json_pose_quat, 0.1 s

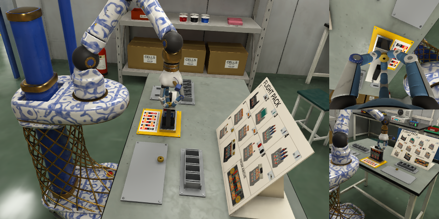R 429 -122 139, 0 0 -100, -98 19 0, 19, tips 0 -17 146, 14 8 146, -16 9 146. Base. Camera 440 -1007 658, -3 85 -53, 100 6 4
{"arm": {"position": [0.429, -0.122, 0.139], "rotation": [0.002, -0.636, 0.772, -0.001], "gripper": 0.019, "thumb": [0.000, -0.017, 0.146], "index": [0.014, 0.008, 0.146], "middle": [-0.016, 0.009, 0.146]}, "base": [0.000, 0.000, 0.000]}

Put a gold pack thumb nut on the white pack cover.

{"arm": {"position": [0.429, -0.122, 0.138], "rotation": [0.001, -0.626, 0.780, 0.000], "gripper": 0.021, "thumb": [0.000, -0.019, 0.146], "index": [0.016, 0.009, 0.146], "middle": [-0.017, 0.009, 0.147]}}
